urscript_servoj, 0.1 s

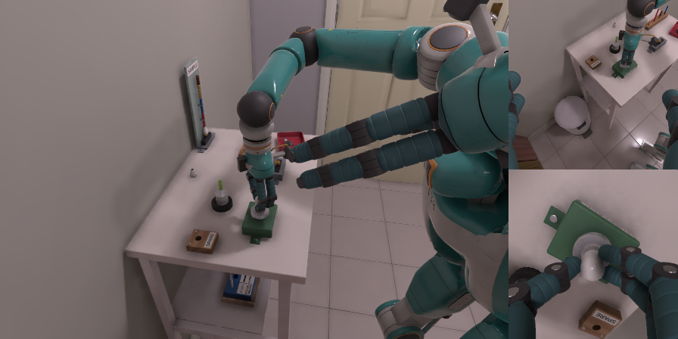R joints 79 69 -68 113 -96 82 137, 438 -228 77, -1 0 -100, -26 97 0, 16, tips 0 -19 145, 12 13 145, -12 15 146. L joints 75 69 -5 134 -81 82 -71, 383 105 424, 43 -67 -61, -87 -48 -10, 126, tips 0 75 145, 12 -74 147, -12 -74 147. Torso joints 452. Base. Camera 518 350 584, -10 -81 -58, -99 15 -4
servoj([1.3763, 1.2034, -1.1882, 1.9712, -1.6801, 1.4378, 2.3897]) # right
rq_move(223) # right
set_thumb([0.000, -0.019, 0.145]) # right
set_index([0.012, 0.013, 0.145]) # right
set_middle([-0.012, 0.015, 0.146]) # right
servoj([1.3046, 1.1997, -0.0826, 2.3350, -1.4083, 1.4261, -1.2309]) # left
rq_move(0) # left
set_thumb([0.000, 0.075, 0.145]) # left
set_index([0.012, -0.074, 0.147]) # left
set_middle([-0.012, -0.074, 0.147]) # left
set_torso([0.452])
set_base([0.000, 0.000, 0.0000])

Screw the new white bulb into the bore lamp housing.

servoj([1.3900, 1.2104, -1.1815, 1.9736, -1.6638, 1.4493, 2.2490]) # right
rq_move(204) # right
set_thumb([0.000, -0.027, 0.145]) # right
set_index([0.012, 0.022, 0.146]) # right
set_middle([-0.012, 0.023, 0.146]) # right
